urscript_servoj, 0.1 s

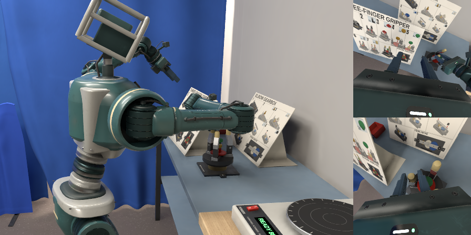R joints 89 16 -91 106 -139 71 75, 518 69 173, 69 31 -65, 41 -91 0, 29. L joints 117 74 -78 124 -92 83 43, 442 280 366, 70 -13 -70, -17 -99 1, 50. Torso joints 398. Base. Camera -377 -1155 580, 49 84 -23, 87 -50 3
servoj([1.5484, 0.2786, -1.5948, 1.8477, -2.4243, 1.2389, 1.3017]) # right
rq_move(188) # right
servoj([2.0433, 1.2960, -1.3673, 2.1718, -1.6115, 1.4417, 0.7539]) # left
rq_move(140) # left
set_torso([0.398])
set_base([0.000, 0.000, 0.0000])

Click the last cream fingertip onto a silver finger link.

servoj([1.5915, 0.2866, -1.5530, 1.8648, -2.3618, 1.2726, 1.2769]) # right
servoj([2.0433, 1.2968, -1.3674, 2.1734, -1.6119, 1.4414, 0.7547]) # left
